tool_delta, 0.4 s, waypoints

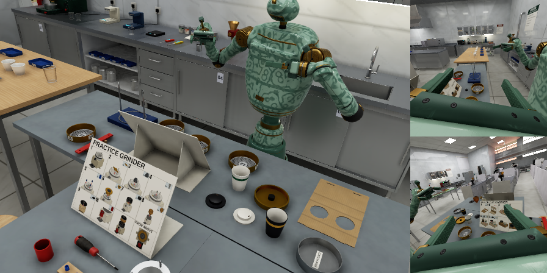R 12 452 1722, -4 7 -100, -100 -1 4, 110. L 321 434 1344, -86 7 51, 51 27 82, 110. Base. Camera 939, 3 52 85, 100 -5 0

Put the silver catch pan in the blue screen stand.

R500500501 L500500500 B519548529
